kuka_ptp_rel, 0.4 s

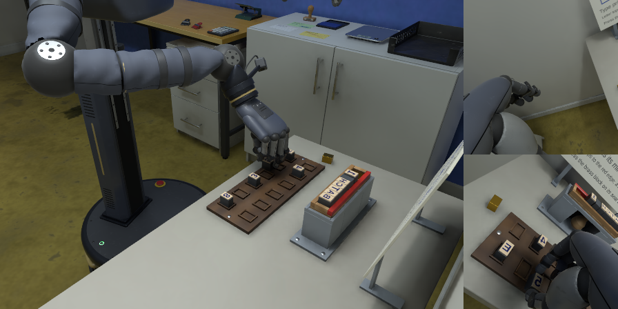R joints 43 49 -65 105 24 -71 71, 548 -247 32, 0 0 -100, 97 -24 0, 13, tips 15 27 124, 16 66 126, 6 44 74, -10 40 66, -21 39 60. L joints 88 18 -72 102 54 -101 74, 545 4 315, 0 0 -100, -100 0 0, 96, tips 15 12 123, 21 -106 124, 4 -106 125, -13 -107 122, -28 -104 102. Torso joints 721. Base. Camera 748 -896 481, -34 77 -54, 91 40 0

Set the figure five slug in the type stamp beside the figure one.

R: PTP_REL {A1 0.24, A2 0.05, A3 0.16, A4 0.16, A5 0.32, A6 -0.30, A7 -0.20}
R: GRIP(6.0)
R: SET_thumb({thumb_x 0.1, thumb_y 3.2, thumb_z -0.3})
R: SET_index({index_x 0.5, index_y -4.5, index_z -0.7})
L: PTP_REL {A1 -0.01, A2 -0.01, A3 -0.01, A4 -0.05, A5 -0.01, A6 0.02, A7 -0.02}
